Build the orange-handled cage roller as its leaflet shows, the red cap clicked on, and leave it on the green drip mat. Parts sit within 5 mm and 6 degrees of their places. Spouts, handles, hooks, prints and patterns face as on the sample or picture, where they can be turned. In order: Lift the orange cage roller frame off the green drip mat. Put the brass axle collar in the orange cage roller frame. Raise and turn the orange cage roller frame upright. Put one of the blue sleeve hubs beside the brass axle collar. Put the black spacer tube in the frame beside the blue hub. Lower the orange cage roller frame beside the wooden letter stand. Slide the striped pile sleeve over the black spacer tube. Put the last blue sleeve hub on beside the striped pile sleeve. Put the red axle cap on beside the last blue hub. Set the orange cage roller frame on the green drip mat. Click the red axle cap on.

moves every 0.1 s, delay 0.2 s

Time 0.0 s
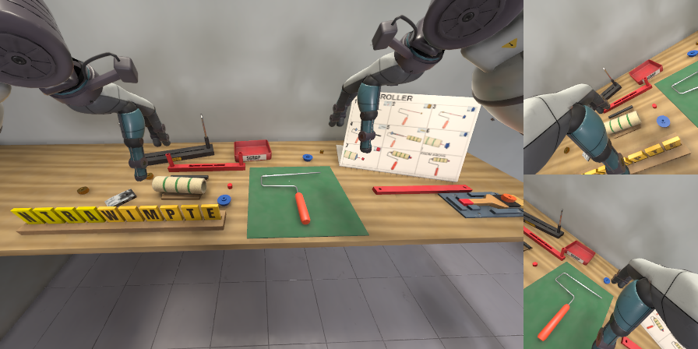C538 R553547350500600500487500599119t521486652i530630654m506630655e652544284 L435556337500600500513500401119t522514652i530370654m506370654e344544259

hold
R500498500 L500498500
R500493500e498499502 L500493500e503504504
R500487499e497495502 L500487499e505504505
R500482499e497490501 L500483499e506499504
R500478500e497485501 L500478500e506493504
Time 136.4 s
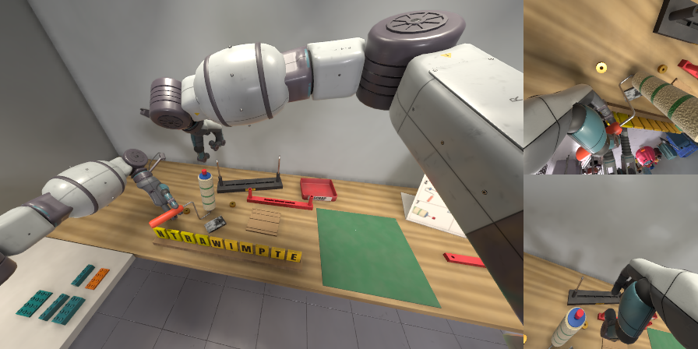C538 R459580382499600509540492591018t524531634i526585635m509555593e564507334 L418628357575506434505400496020t526463653i530422655m506424653e360581279

R528477497 L497479479t498469489m500508497
R519484498 L498485485
R511492500 L499492492t497470489
hold
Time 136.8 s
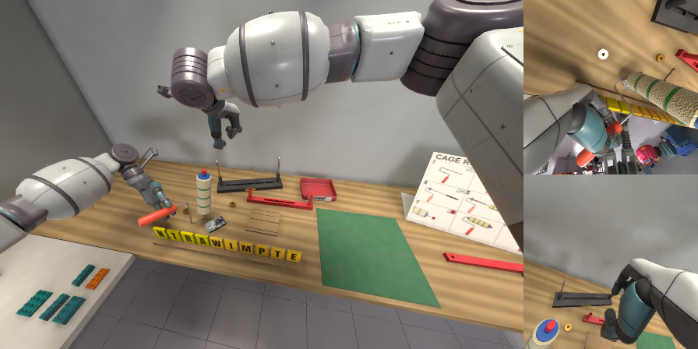C538 R473569381499600509540492591018t524531634i526585635m509555593e576502331 L417619349575507434505400496020t527463653i529421655m505425653e353579271

R501500501500500500500
Lt496470489i501524491
hold
R500499499
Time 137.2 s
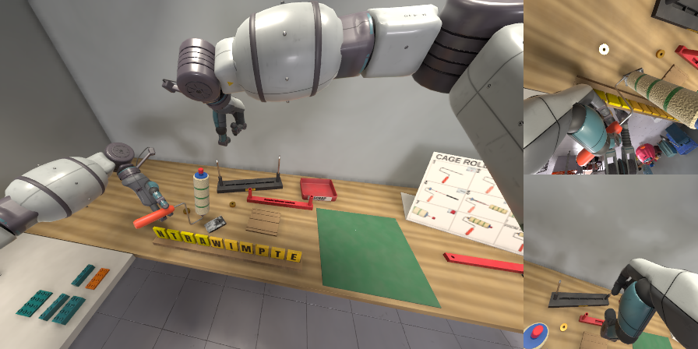C538 R475568380499600509540492592018t524531634i526585635m509555593e578502330 L417618348575506434505400496020t526463653i529421655m505425654e353579270

hold
hold
hold
Lt496470489 B500498496
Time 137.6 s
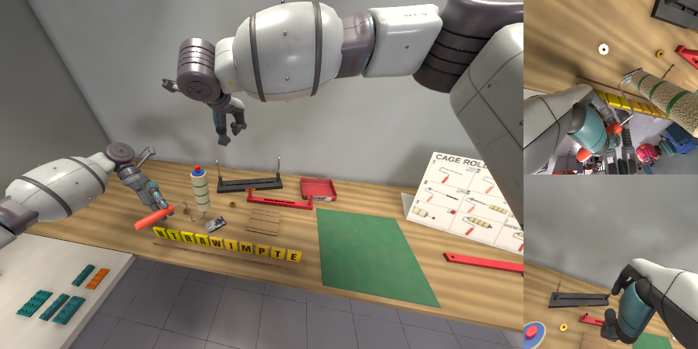C538 R475568380499600509540492591018t524531634i526585635m509555593e578502330 L417618348575506434505400496020t524463653i531421655m505423654e353579271

B499495486
B498491471
L504498500 B498487456
Lt498471489m501512495 B498483444
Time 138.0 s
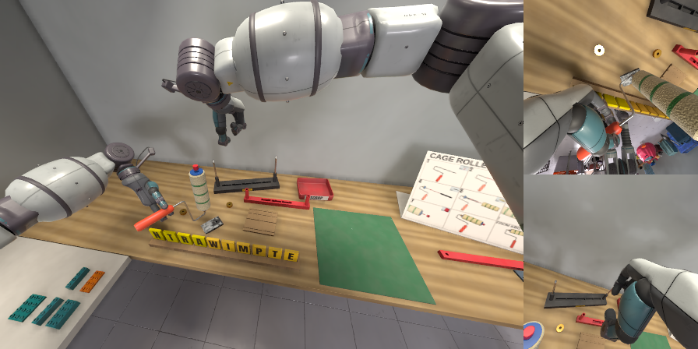C538 R475568380500600509540492591018t524531634i526585635m509555593e579502330 L417618348575506434504400496020t523462653i531421655m505422654e354579271

R504500501 B497481436
B496479431
B496478429
L500498498501500499500 B496479431
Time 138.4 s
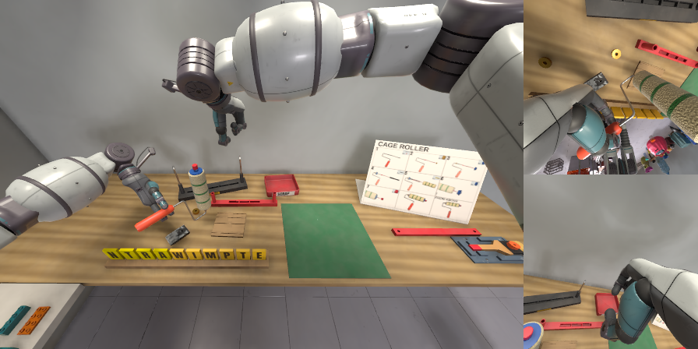C538 R475568380500600509540492591018t524531634i526585635m509555593e578502329 L417618348575506434505400496020t523463653i531422655m506422654e353579270

B497481436
B498484445
B498487457
B498491471
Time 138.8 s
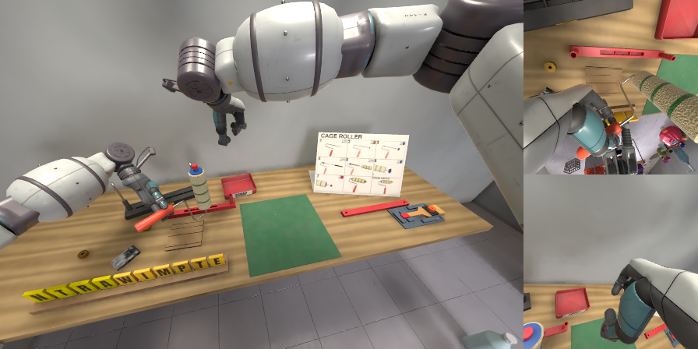C538 R474568380499600509540492592018t524531634i526585635m509555593e577502330 L417618348575506434504400496020t523463653i531422655m506422654e352579270

B499496486
hold
hold
hold
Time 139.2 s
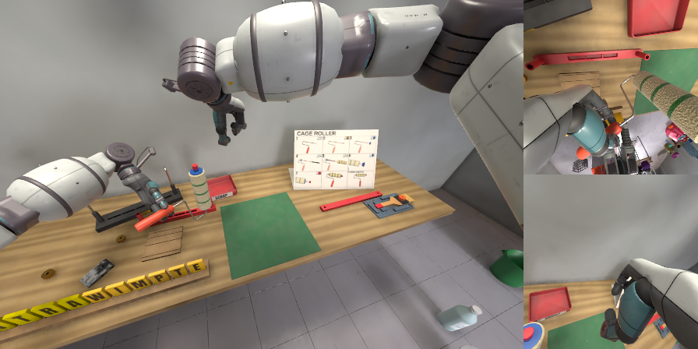C538 R474568380499600509540492592018t524531634i526585635m509555593e577502330 L417618348575506434504400496020t523463653i531422655m506422654e353579271

hold
hold
hold
hold
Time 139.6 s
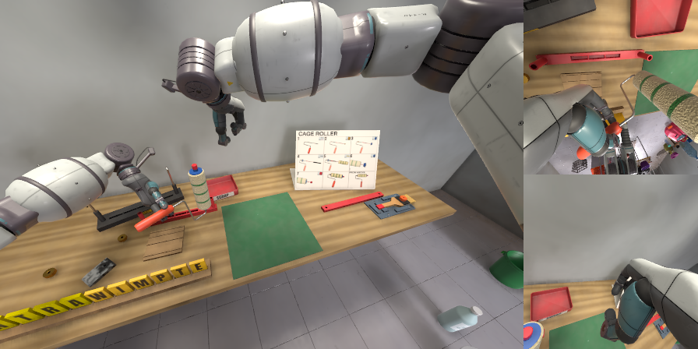C538 R475568380500600509540492591018t524531634i526585635m509555593e577502330 L417618348575506434504400496020t523463653i531422655m506422654e353579270

Lt497471489
hold
hold
R501497500
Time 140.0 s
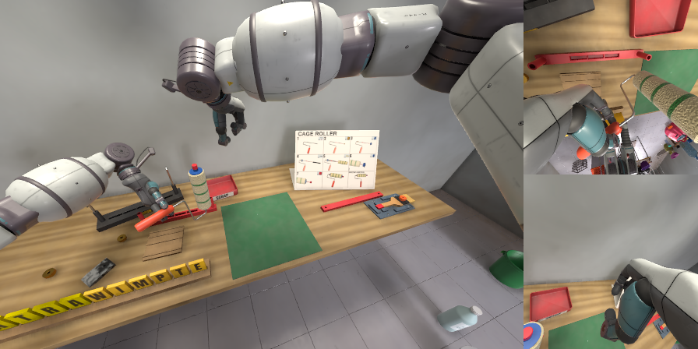C538 R475568380500600509540492591018t524531634i526585635m509555593e578502330 L417618348575506434504400496020t522463653i531422655m506422654e353579270

R501494499
R500488498 L501499500
R500483498 L502499500
R501479498 L509498503
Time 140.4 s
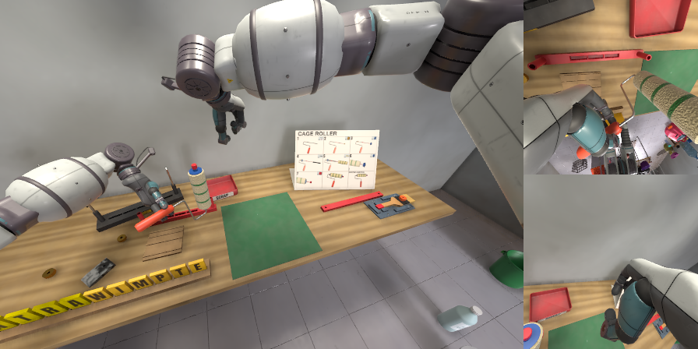C538 R475565380499600509540492591018t524531634i526585635m509555593e578501329 L417618348575506434504400496020t522463653i531422655m506422654e353579270

R501478497 L519497508501501501500
R501478498 L532498513501501502500
R502478498 L543499517501501503500
R502478498 L549501519501501503500
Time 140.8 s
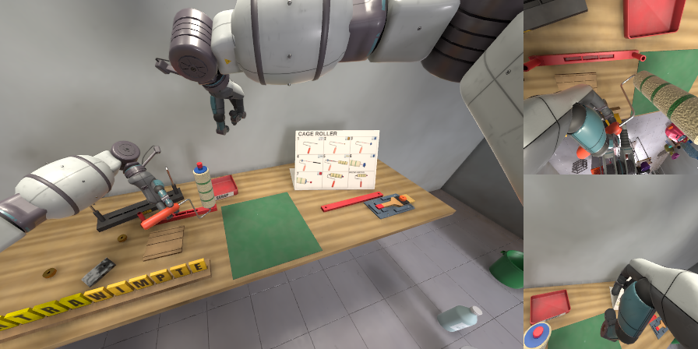C538 R475556379500600509540492591018t524531634i526585635m509555593e578497328 L425617351574507433506400495020t522463653i531422655m506422654e357580275

R501477498 L551500520501501502500e526501530
R500478497 L550500520501501503500
R500479497 L550500520501501503500
R501484498 L550501520501501503500
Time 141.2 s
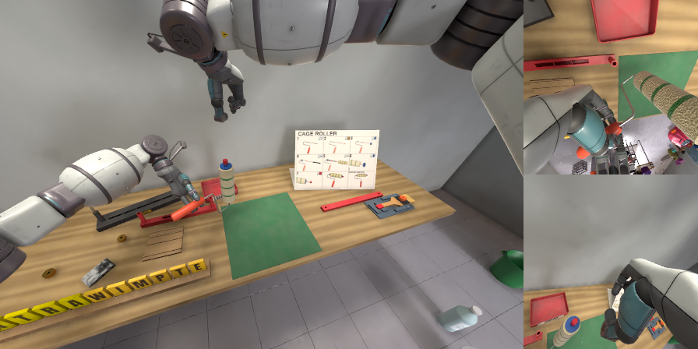C538 R475546378500600509540492591018t524531634i526585635m509555593e578493325 L446618360572511432510401494020t522463653i531422655m506422654e368581288

R501489499 L549502521501501504500
R501494499 L545507521502502507500e535494529
R500498500 L540513519504502510500e534491528
R500500500 L532513513507502512500
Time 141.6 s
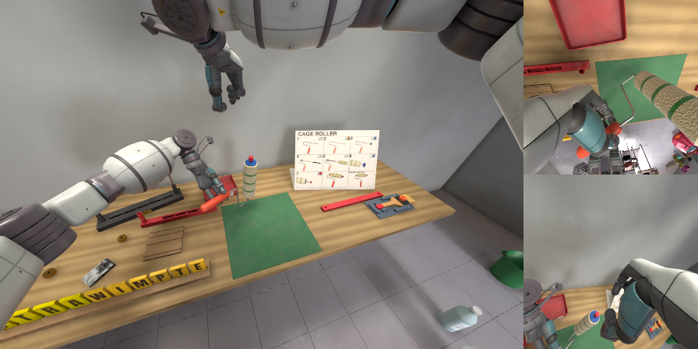C538 R475541378500600509540492591018t524531634i526585635m509555593e579490324 L467620369569517430518402493020t522463653i531422655m506422654e384580301

L525513503509502513500
L519511492511501514500
L517508486513501514500
L516505484514501513500
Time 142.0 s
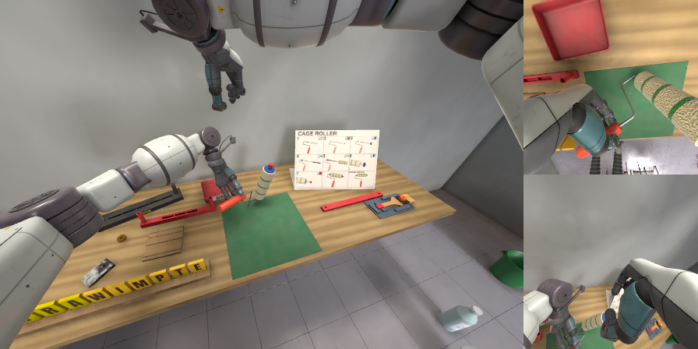C538 R475541378500600509540492591018t524531634i526585635m509555593e578490324 L479627371562538431536409481020t522463653i531422655m506422654e391577306

L516506484513501513500
L515507484513501513500
L515508485513501513500
L514510486513501512500
